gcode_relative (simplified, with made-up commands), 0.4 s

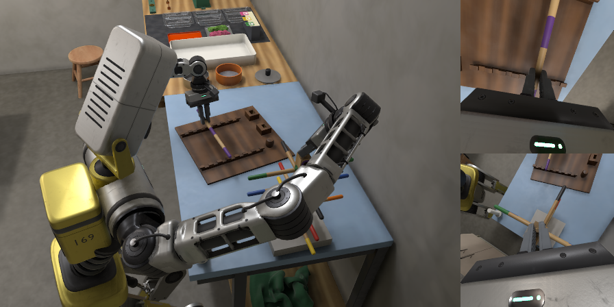R 496 -130 318, -24 48 -84, 89 45 0, 8. L 437 379 83, 0 -22 -98, -100 3 -1, 10. Base. Camera -23 -724 1005, 34 66 -68, 89 -45 0

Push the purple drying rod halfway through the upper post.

T1 G91 G1 X0.0 Y0.0 Z0.0 A0.0 B0.0 C0.0 S0.0
T2 G91 G1 X23.1 Y-43.9 Z60.1 A0.1 B-5.4 C-2.8 S0.2
